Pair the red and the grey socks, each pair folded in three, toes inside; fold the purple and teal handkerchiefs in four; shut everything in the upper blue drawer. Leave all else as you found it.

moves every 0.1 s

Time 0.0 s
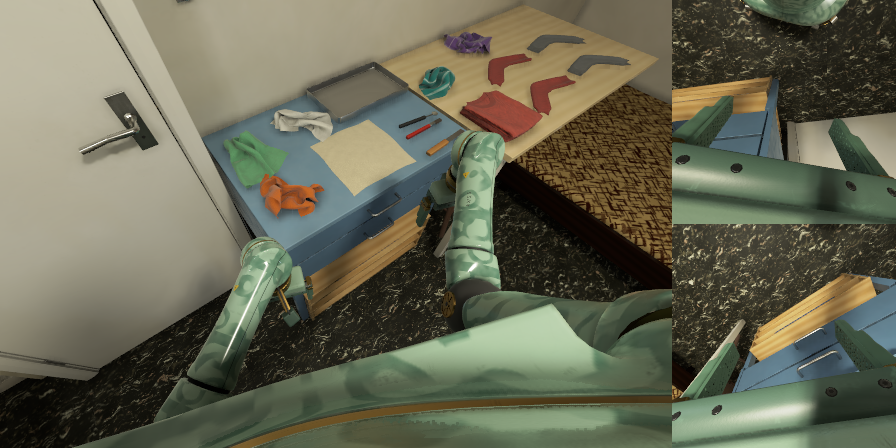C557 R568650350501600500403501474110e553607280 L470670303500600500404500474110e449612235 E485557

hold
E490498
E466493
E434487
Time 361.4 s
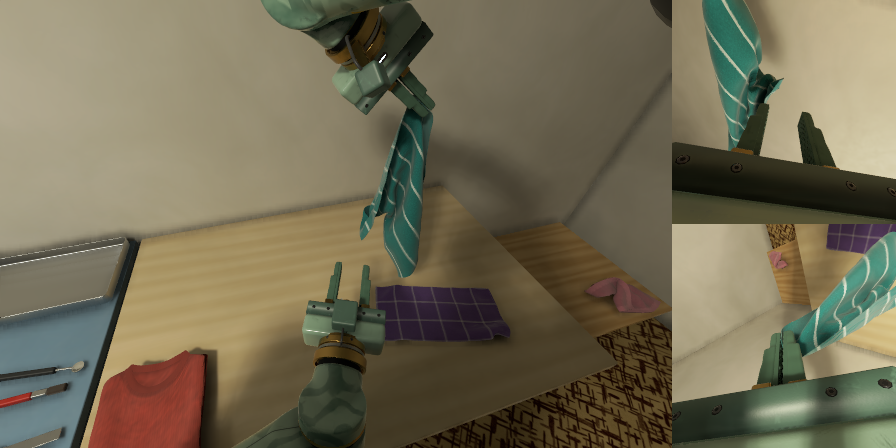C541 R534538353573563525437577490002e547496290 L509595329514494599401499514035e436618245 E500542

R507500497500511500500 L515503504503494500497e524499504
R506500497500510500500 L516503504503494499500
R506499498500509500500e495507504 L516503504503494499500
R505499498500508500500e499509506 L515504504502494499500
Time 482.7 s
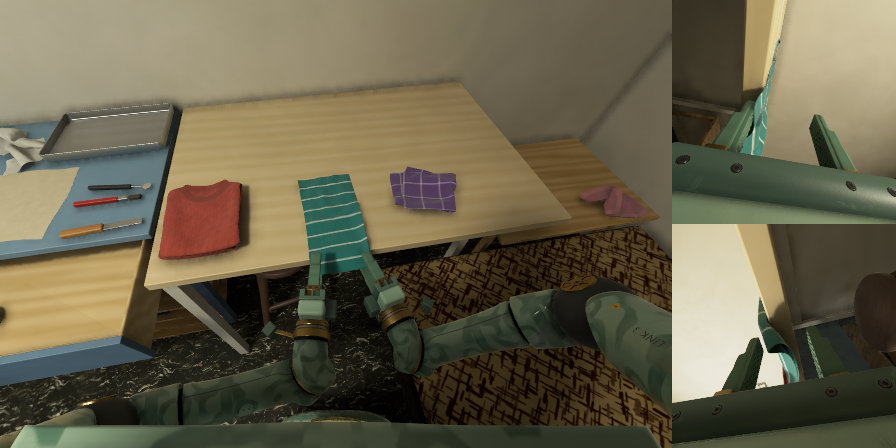C553 R518650332462504593501600496051e585592280 L491640326503498600500400498063e427612248 E500554

R494498498 L500508500500500500460
R493498497 L500511500500500500466
R493498497500500501489e495500502 L500511499500500500476
R496497499 L501510499
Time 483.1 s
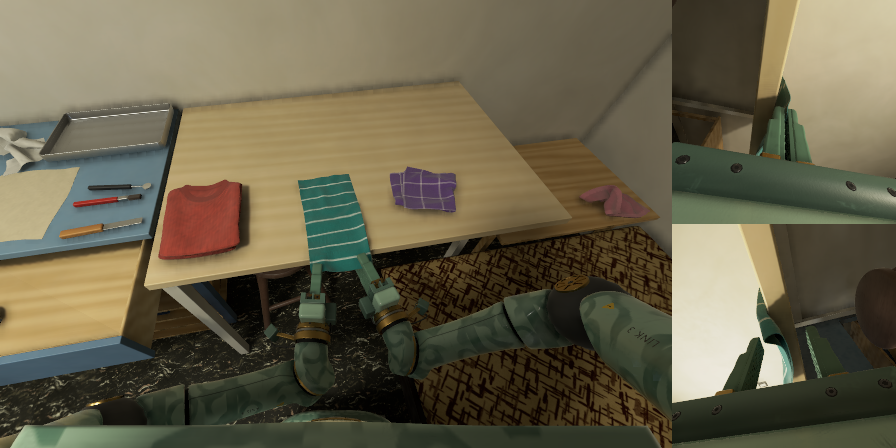C553 R515649331462504593500600496040e584593281 L491644325503498600500400498002e429613248 E500554

R499497500500500500479 L500509500
R500497500 L500506500
R500497500500500500488
R500497500
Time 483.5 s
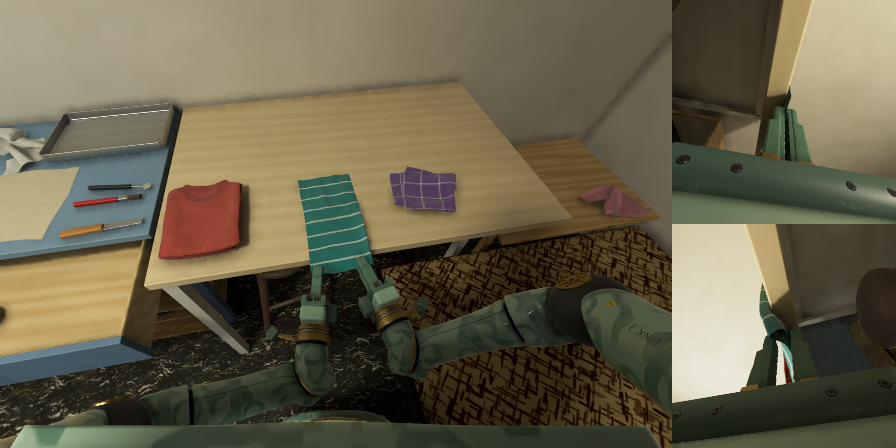C553 R515648331462504593500600496016e584592281 L491647326503498600500400498002e430613248 E500554

R501497500
R503498500
R504499500501500500497 L500499500
R505499500
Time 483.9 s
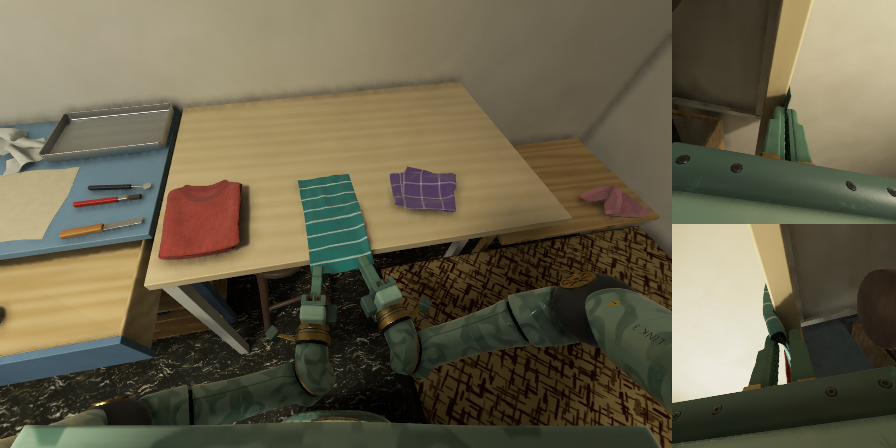C553 R516647331462503593500600497013e585592281 L491647326503498600500400498002e430613248 E500554

R505499500500500500487
R503498500 L500499499
hold
hold
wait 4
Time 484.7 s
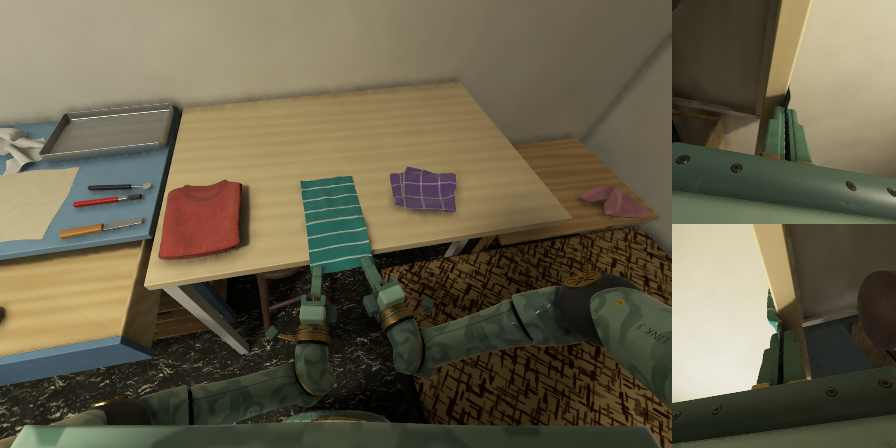C553 R517647331462503593500600497002e586591281 L491646325503498600500400498002e430613248 E500554

Le499498508
Le497494519
Le497492526
Le498490528
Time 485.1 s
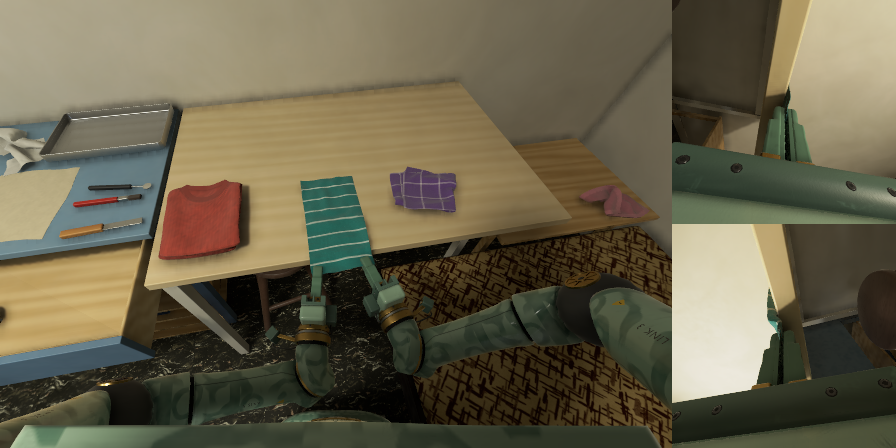C553 R517647331462503593500600497002e586591281 L491647325504498600500400498002e429611255 E500554

Le501489528
Le503489527
Le505489525
R501497500 L499497501499499500500e504488524
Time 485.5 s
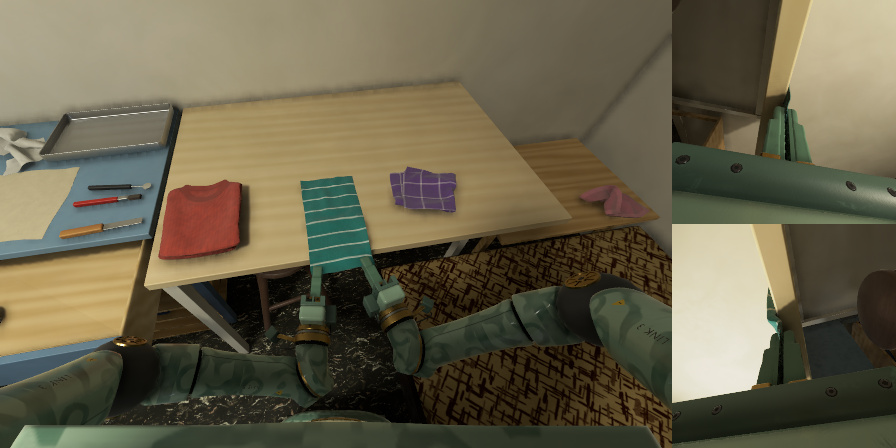C553 R517647331462503593500600496002e586591281 L491646325504498600500400498002e430606266 E500554

R500487502499499500500 L499487503496499500500e495488520
R500477503498499499500 L499477505493499499500e486488514
R499473504497499499500 L499473506493499498500e484489511
R499472506495500499500 L499471506494499499500e485489511
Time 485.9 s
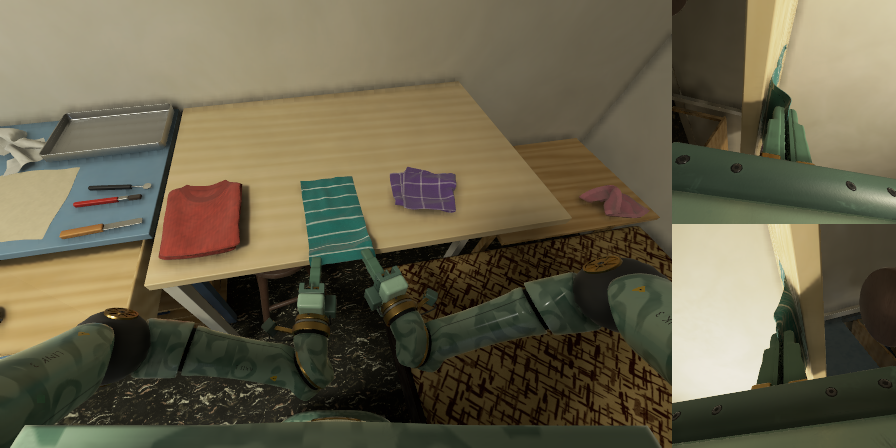C553 R517638332461507592501600493002e591585285 L491638327503506600499400506002e426601274 E500554

R499470509492500499500 L498469509492499499500
R498467512490500498500e513468515 L498467512490500498500
R498466513489501498500e511466516 L498466513490500497500
R498466513489501498500e510466514 L497466513490500498500
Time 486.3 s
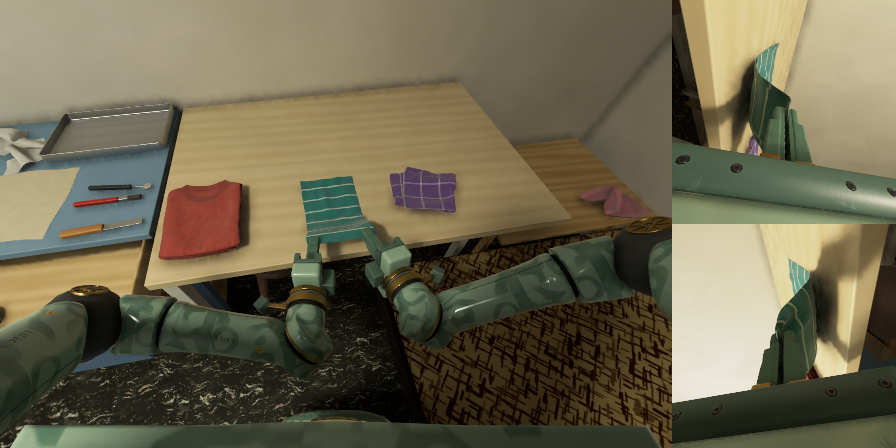C553 R517625337462521590504598479002e597572291 L490624332503520598496402521002e419594279 E500554

R498465513489501498500e509465512 L497466513489500498500
R498466513489501498500e507464511 L497466513489501498500
R498469512489501498500e504465510 L497469512489501498500
R497473511489501498500e501467509 L497473511489501498500
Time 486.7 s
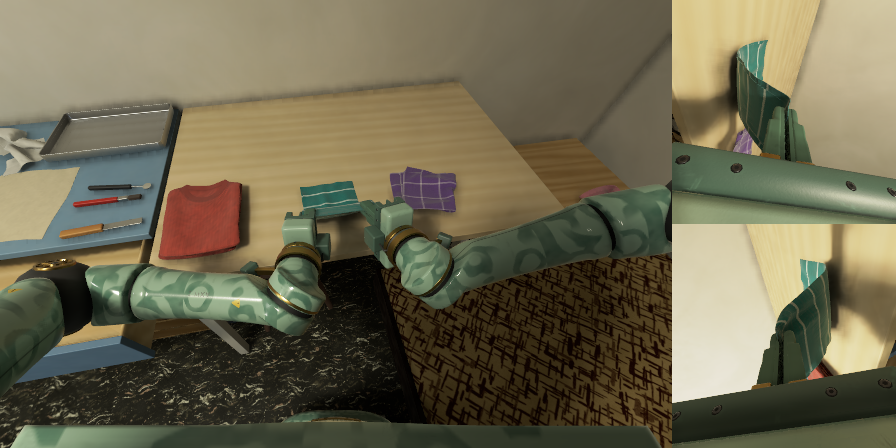C553 R516610342464537586506593463002e600557296 L489610338505537593494407537002e414587285 E500554

R497474511489501498500e499466508 L497474511489501498500
R497475510489501498500e498465507 L496474511489500498500
R497474510489501498500 L496475511489500498500
R498474510488502498500 L497475512489501499500
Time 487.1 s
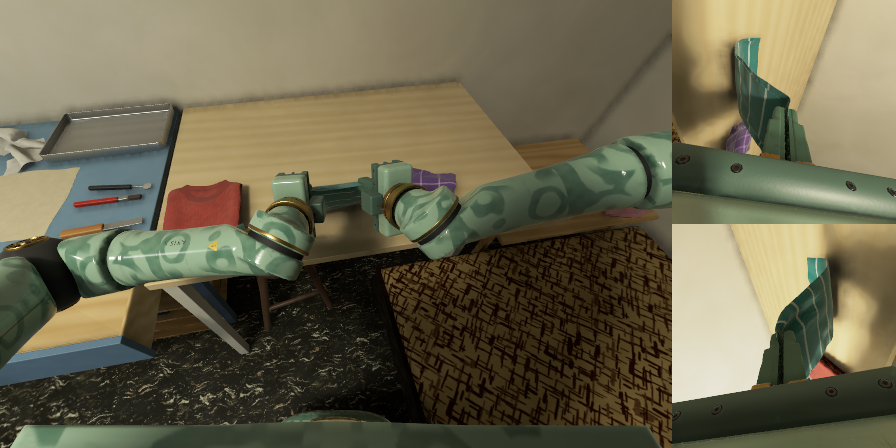C553 R514599347466551579508585448002e599542299 L487599343508552585491415552002e412580289 E500554

R498474510488502498500 L497474512489501499500
R498474509489501498500 L497474510489501498500
R498474505489502498500 L497474506488501498500e499478513
R498474500488503498500 L497475502488502499500
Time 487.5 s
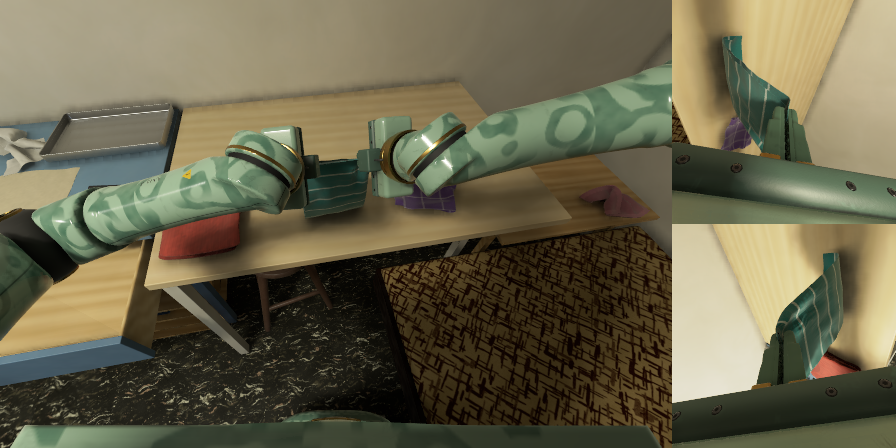C553 R513588351469565569509575434002e596526299 L486587347511565575491426566002e412572295 E500554

R498475498488502498500e491464496 L497475500489502499500e500487507
R499475498488502498500 L497475500489502499500e500477510
R499475498489503499500 L498476500488502499500e497466513
R499477495489503499500 L498477498489502499500e497469510
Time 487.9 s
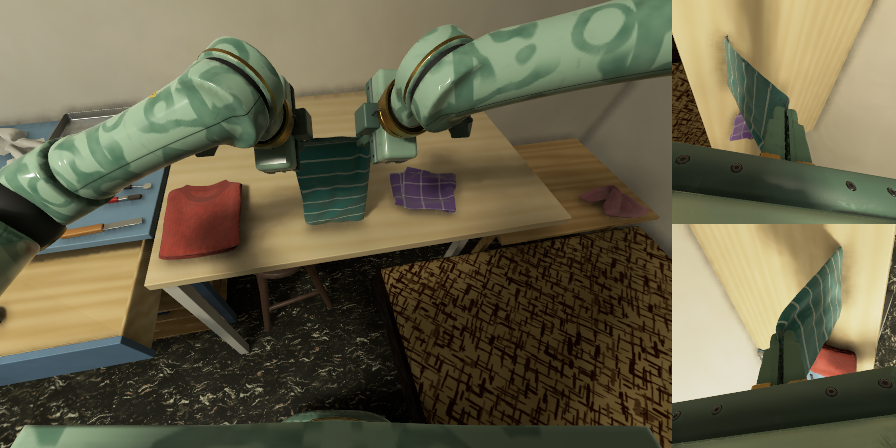C553 R512577350473577558508562422002e593512297 L485577347515577562492438578002e412561299 E500554

R500485486491503499500 L499485489491502499500
R501492477493503499500 L499492479493503500500
R501495472494503499500 L500495475494503500500
R501495472494503499500 L500496475494502500500
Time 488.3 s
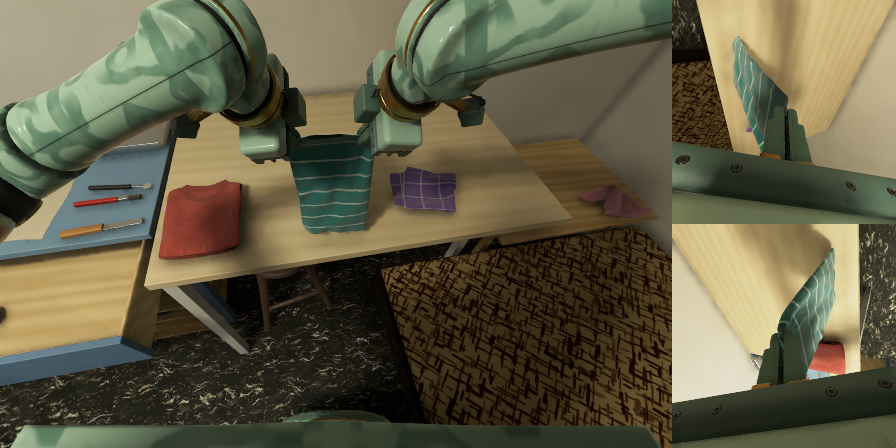C553 R512572342476583550505553415002e592506295 L485572340518583553495447585002e409554301 E500554

R502496472494503499500 L500496475494502500500
R502496473494503500500 L500496476494503500500
R502496473494503500500 L501496476494503500500
R502496475494502499500 L500496478494502501500
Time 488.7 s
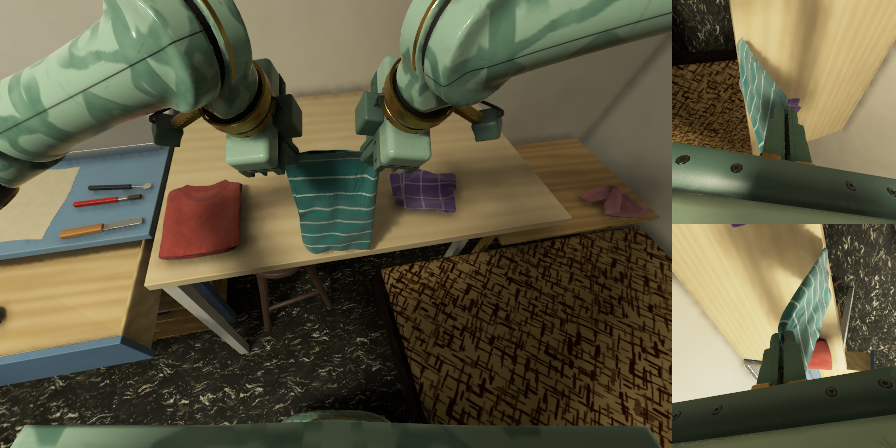C553 R513570330478587544501545411002e592501292 L486570329521587545498455589002e407549301 E500554

R501498485 L499498486496501501500
R501500495499501500500
R501500500
L500500501500500500500
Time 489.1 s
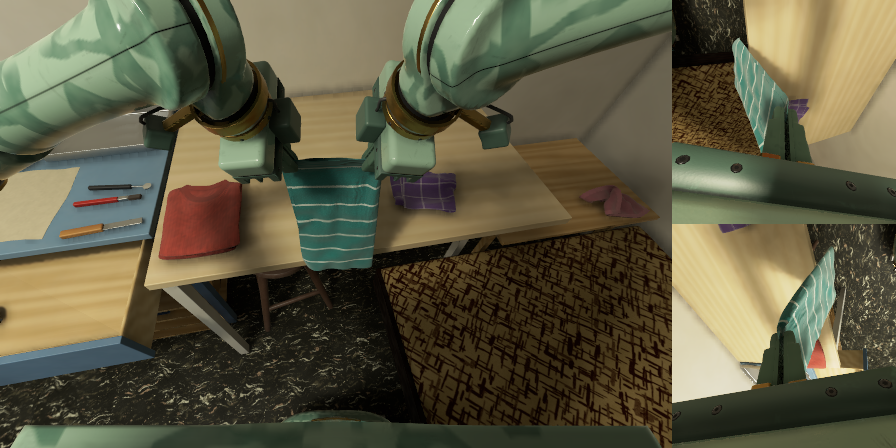C554 R513570326479589541500542409002e592499291 L486570326521589541500458591002e407546301 E500554

hold
hold
hold
hold
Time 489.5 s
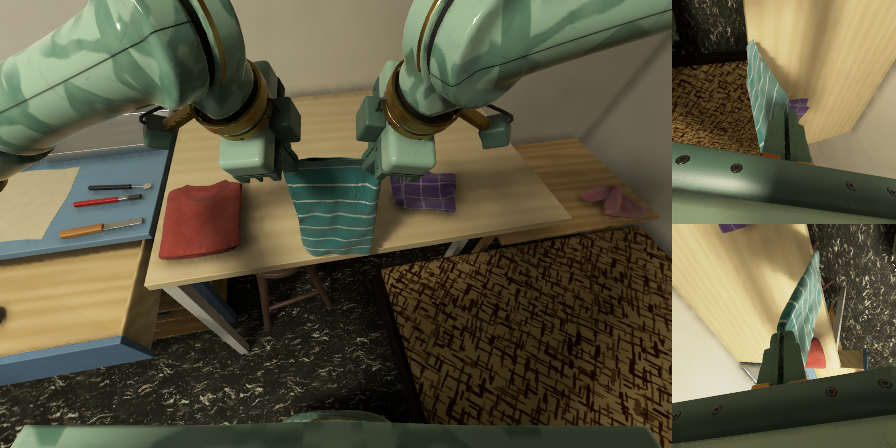C553 R513570326479589541500542409002e592499291 L486570326521589541500458591002e407547301 E500554

hold
hold
hold
hold
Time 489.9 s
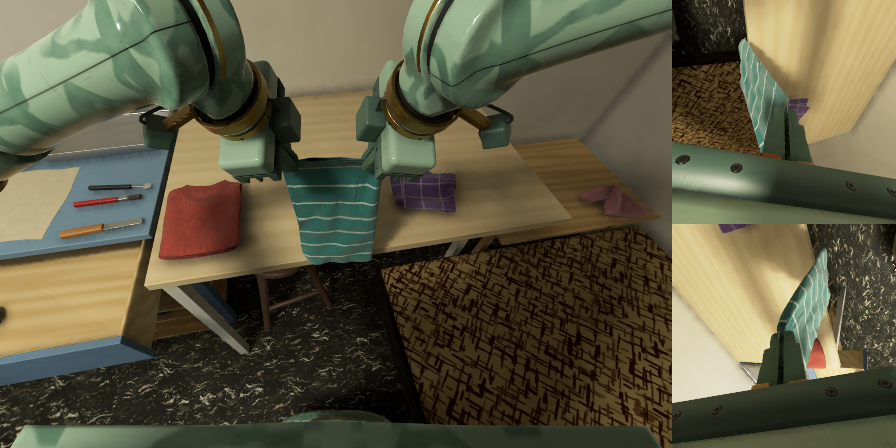C553 R513570326479589541500542409002e592499291 L486570326521589541500458591002e407547301 E500554

hold
hold
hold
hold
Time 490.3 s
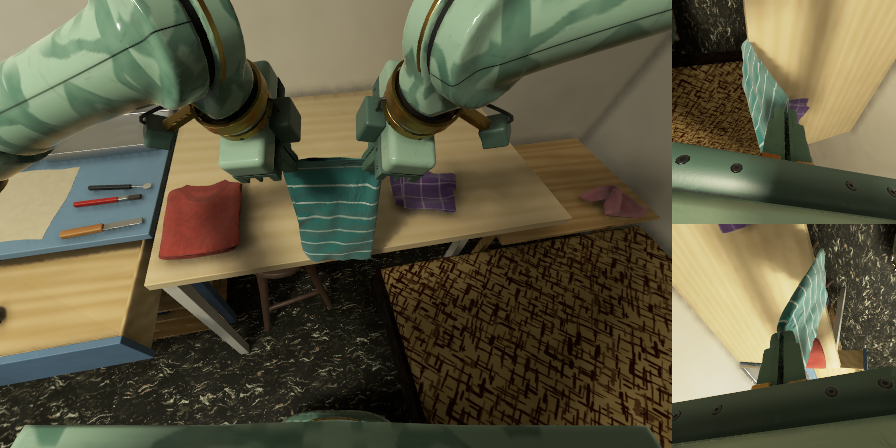C553 R513570326479589541500542409002e592499291 L486570326521589541500458591002e407547301 E500554

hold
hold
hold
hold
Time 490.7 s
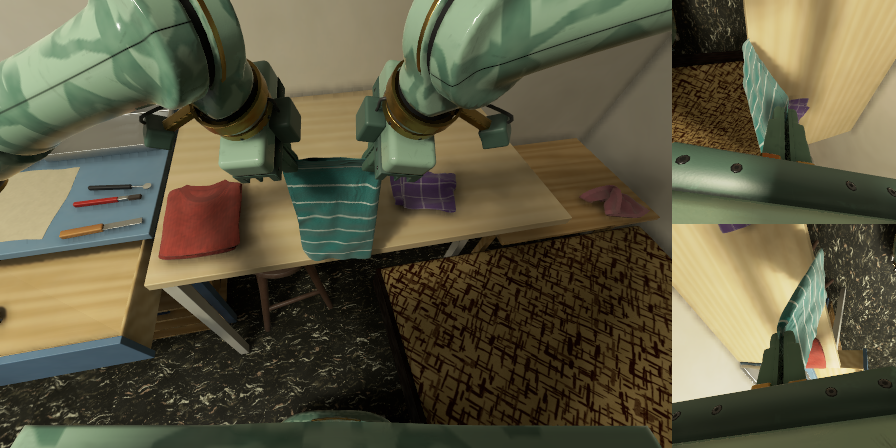C553 R513570326479589541500542409002e592499291 L486570326521589541500458591002e407547301 E500554

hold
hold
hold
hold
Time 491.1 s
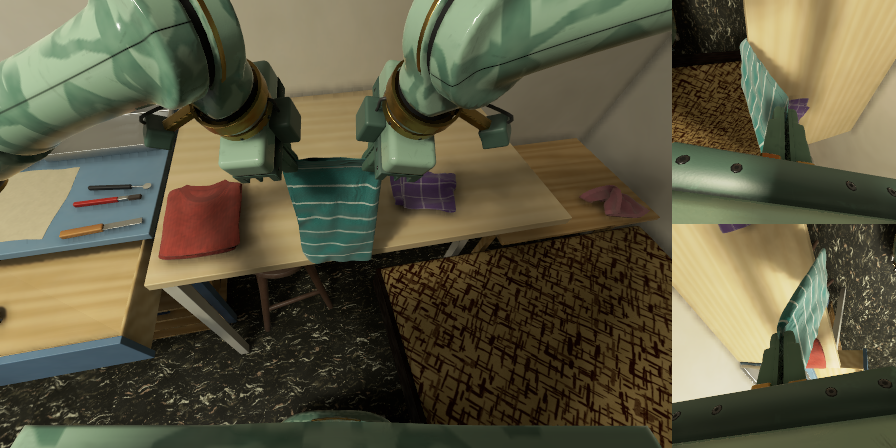C553 R513570326479589541500542409002e592499291 L486570326521589541500458591002e407547301 E500554

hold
B499503501
B499508501
B499513502
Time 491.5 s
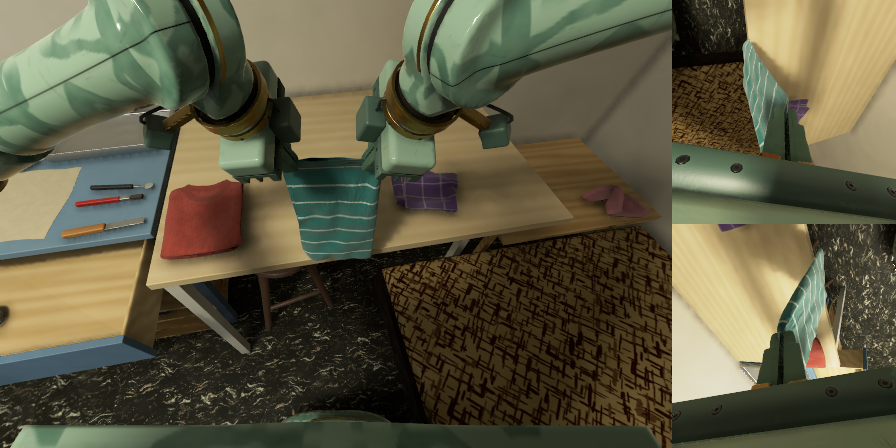C553 R513570326478589541500542409002e592499291 L486570326521589541500458591002e406547301 E500554

B499517503
B498521503
B498525504
B498530504
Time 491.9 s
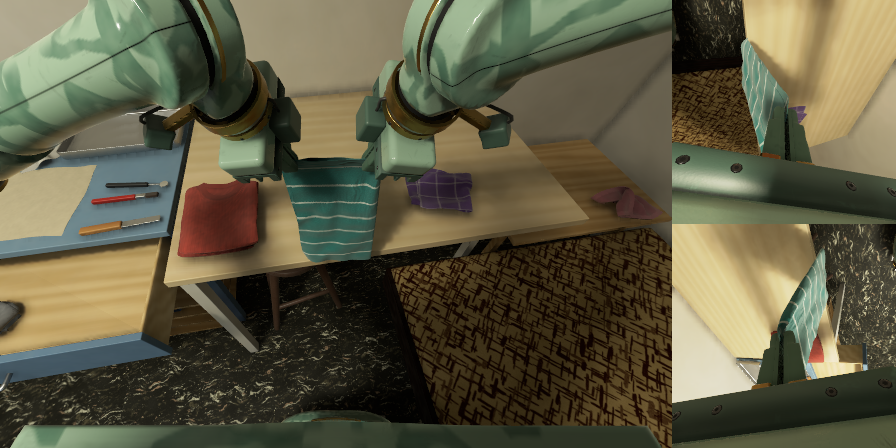C553 R513570326478589541500542409002e592499291 L486570326521589541500458591002e406547301 E500554

B497534505
B497537506
B497540506
B496543506
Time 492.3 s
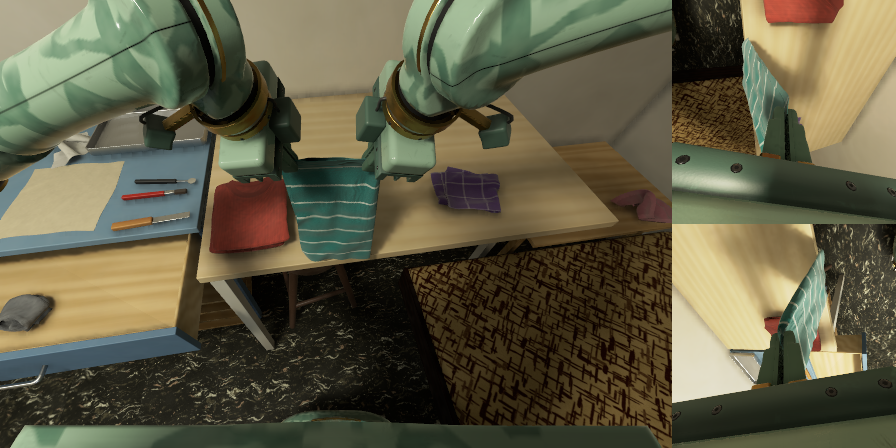C553 R513570326479589541500542409002e592499291 L486570326521589541500458591002e407547301 E500554

B496546507
B496550508
B495552508
B495553508
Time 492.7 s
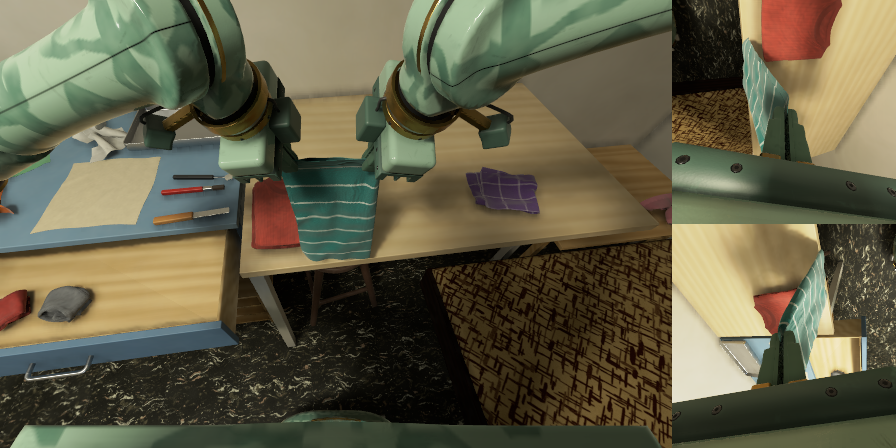C554 R513570326479589541500542409002e593499291 L486570326521589541500458591002e407547300 E500554

B495556508
B495557508
B495558509
B495559509
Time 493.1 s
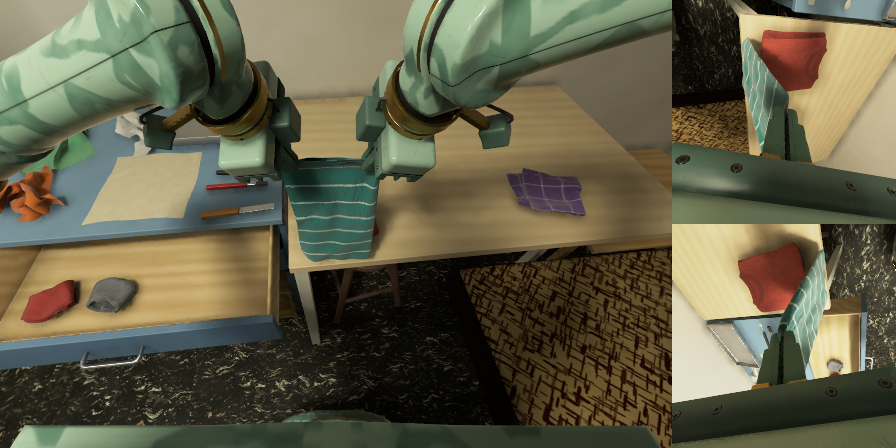C553 R513570326479589541500542409002e592499291 L486570326521589541500458591002e407547301 E500554

B495559509
B495560509
B495560509
B495559509
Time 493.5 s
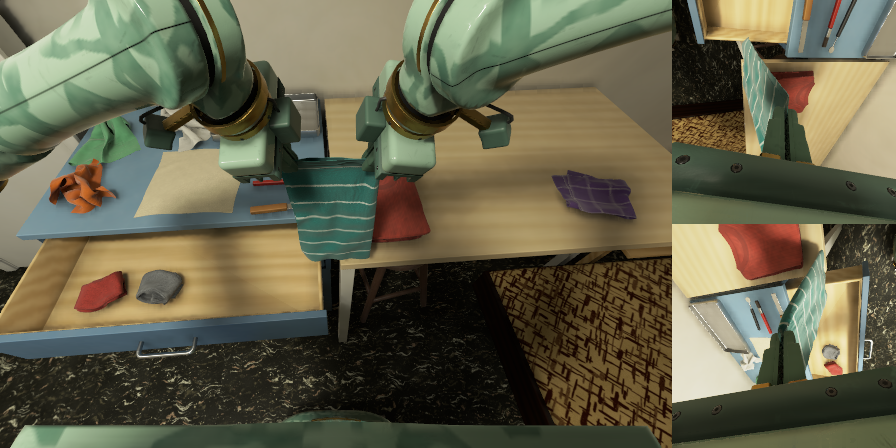C553 R513570326479589541500542409002e592499291 L486570326521589541500458591002e407547301 E500554

B495558509
B495556509
B495554508
B495553508
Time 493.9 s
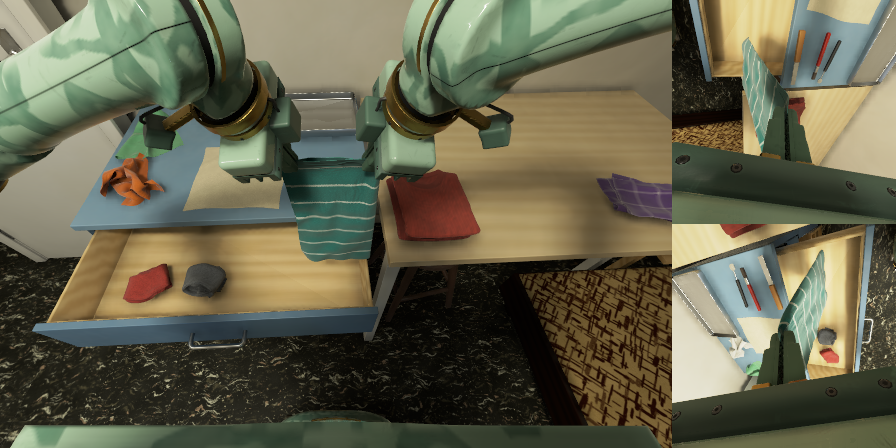C553 R513570326479589541500542409002e592499291 L486570326521589541500458591002e407547301 E500554

B496550508
B496548507
B496546506
B496542506
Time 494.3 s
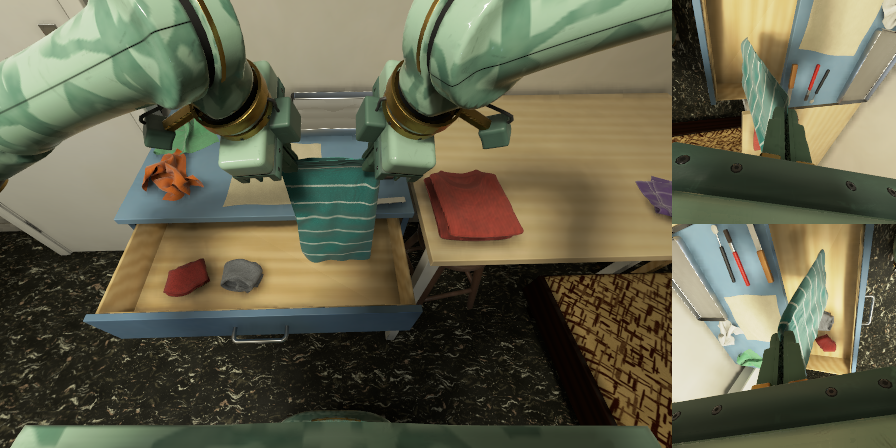C554 R513570326479589541500542409002e593499291 L486570326521589541500458591002e407547301 E500554

B497539506
B497535506
B497531505
B498527504
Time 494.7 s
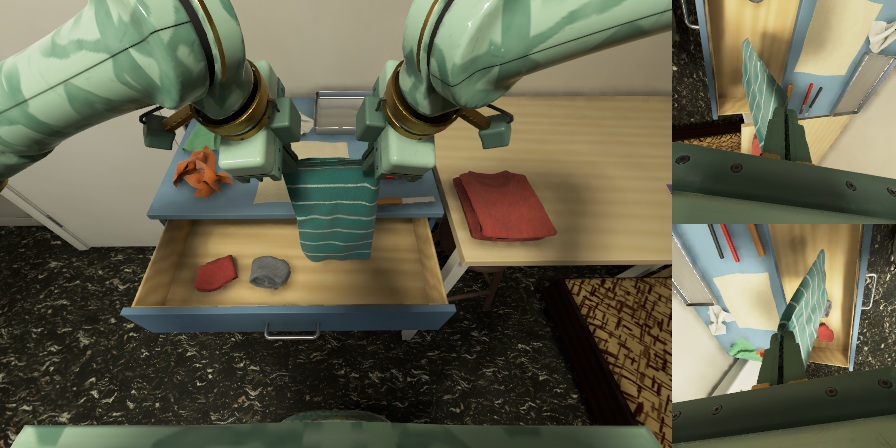C554 R513570326479589541500542409002e593499291 L486570326521589541500458591002e407547301 E500554

B498524503
B498520503
B499515502
B500510502
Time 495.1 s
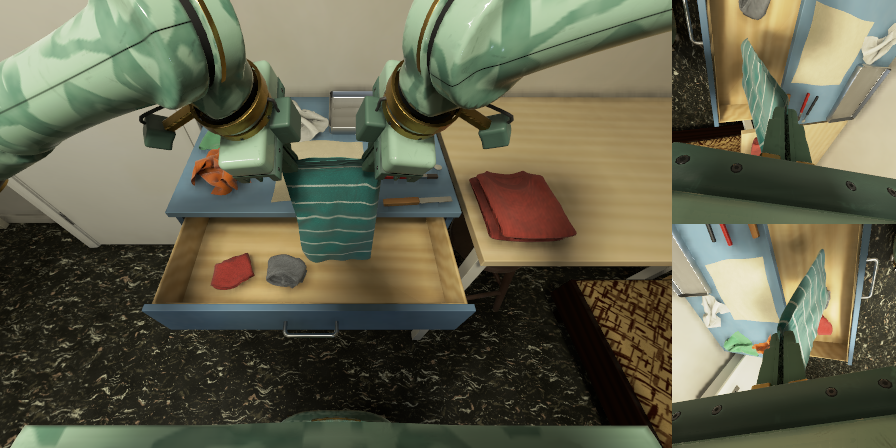C553 R513570326479589541500542409002e593499291 L486570326521589541500458591002e407547301 E500554

B500506501
hold
hold
hold
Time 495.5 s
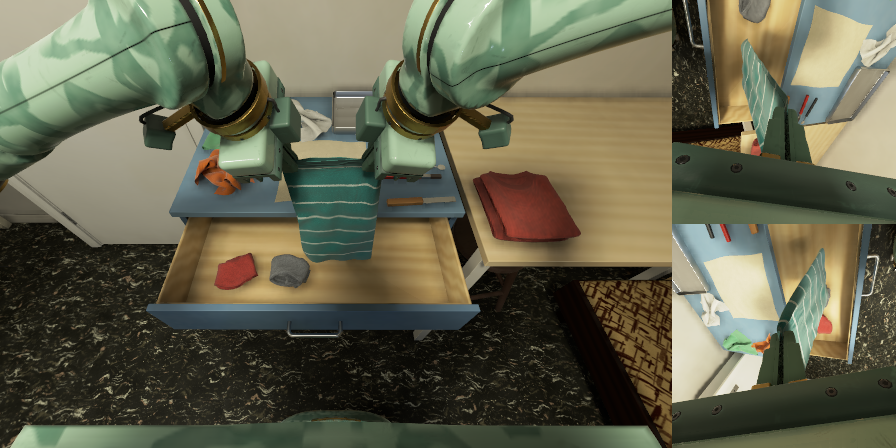C553 R513570326479589541500542409002e592499291 L486570326521589541500458591002e407547301 E500554

hold
hold
R502512498498500500500 L502512498499500500500
R504524496497500499500 L504525496497499500500
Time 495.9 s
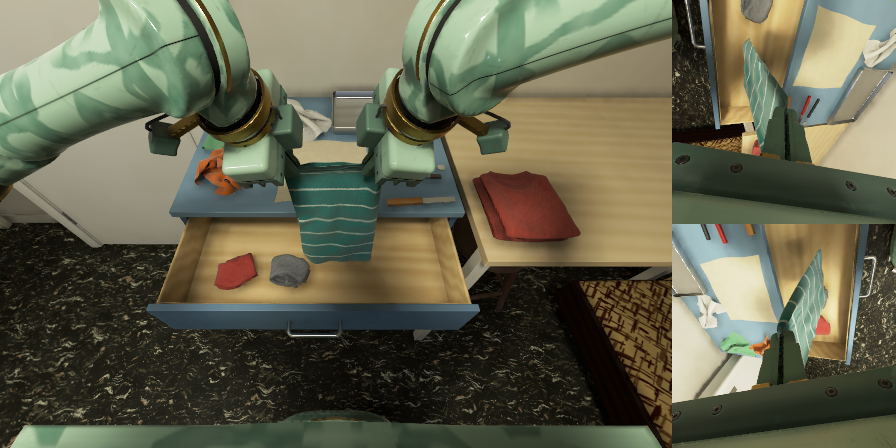C553 R513573325479589540500540409002e593500292 L486573325521589540500459591002e407548301 E500554

R505530497497500499500 L504531497496499501500
R504530496496500500500 L504530497496500500500
R504529495496500500500 L504529496497501500500e503525495
R505529495496501500500 L504529496497501500500e504525494
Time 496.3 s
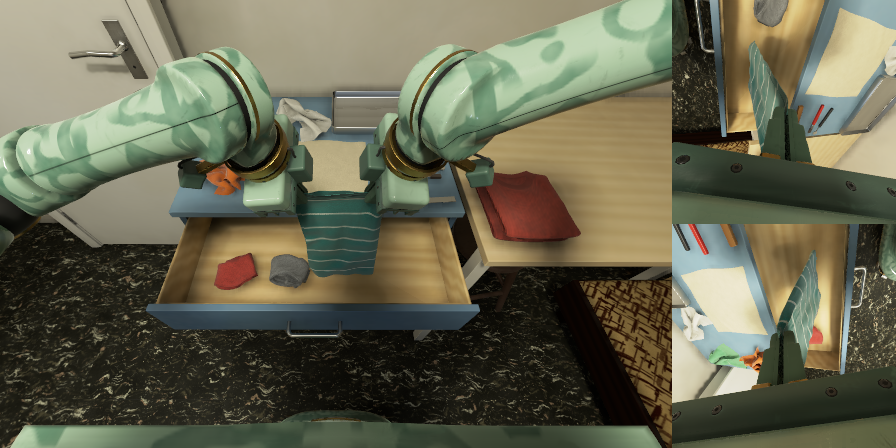C553 R515586324479592534500535406002e593507295 L488586324521591535500465594002e408558299 E500554

R505529496496501500500 L504529496496500500500e503523494
R505529496496500500500 L504529496496500500500
R504529496497500500500 L504529496496500500500
R504529496497501500500 L504529496496500500500
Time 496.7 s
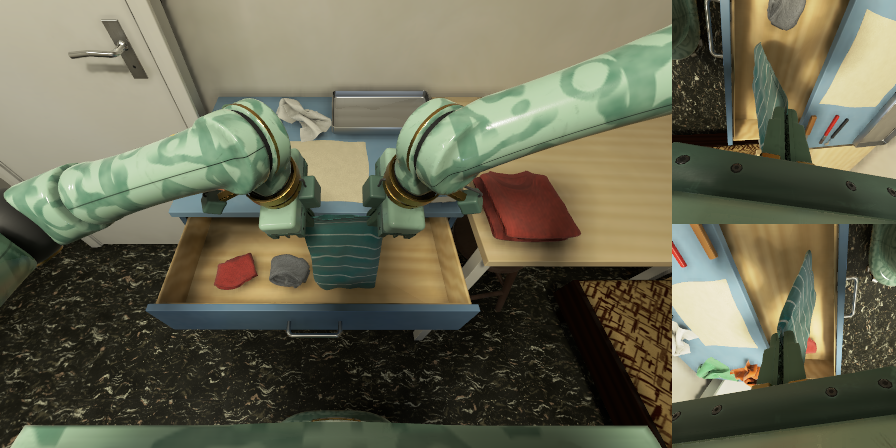C553 R517599322479593529499530405002e593516298 L490599322521593529500471596002e410567296 E500554

R505529495496501500500 L504529496497501500500
R504526496496500500500 L504527497497501500500
R503516497 L502516498
hold
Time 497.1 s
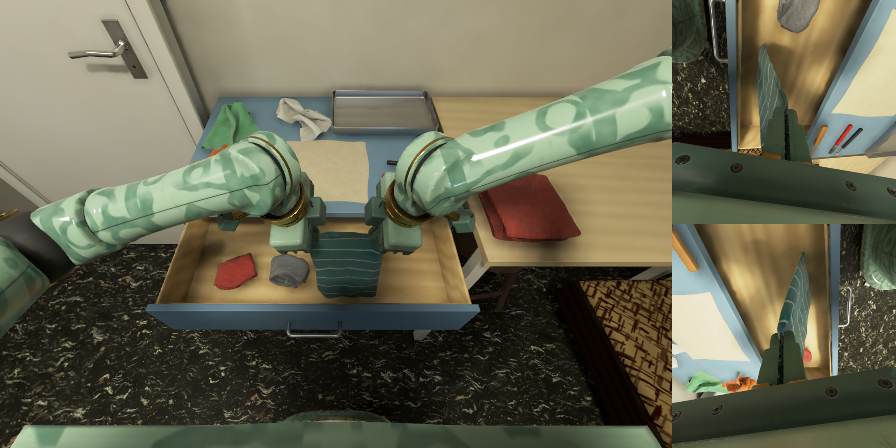C554 R518609321479595525499526403002e593523300 L491609321521594525501474597002e411573293 E500554

hold
R500499500
hold
hold
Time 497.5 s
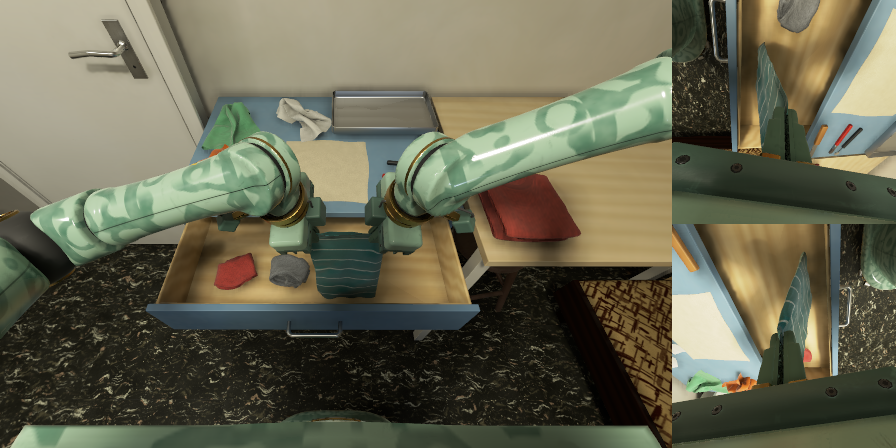C553 R518609321479594525499526403002e593523300 L491609321521594525501474597002e411574293 E500554

L500500499
hold
R500503501 L500504501
R500513504499500500500 L500513504499500500500
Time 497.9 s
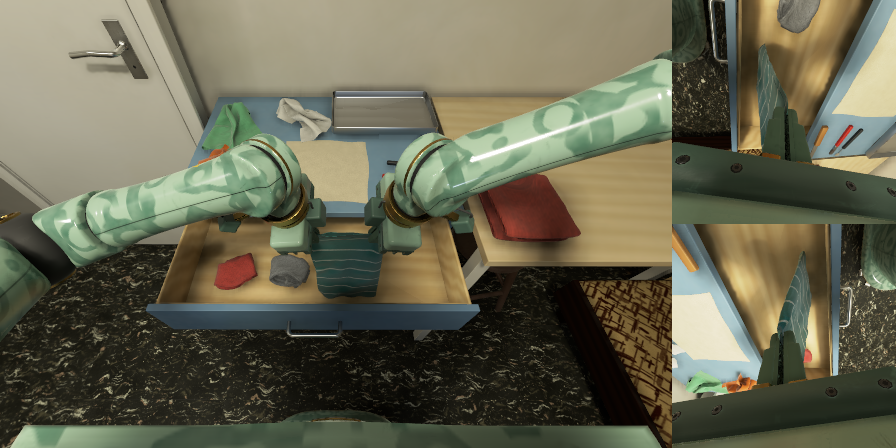C553 R518610322479595525499526403002e593524300 L491610322521594525501474597002e411574293 E500554

R500521509498500500500 L500520509498500500500
R500522516 L500522517
R501520522 L500519522
R501519524 L500519523
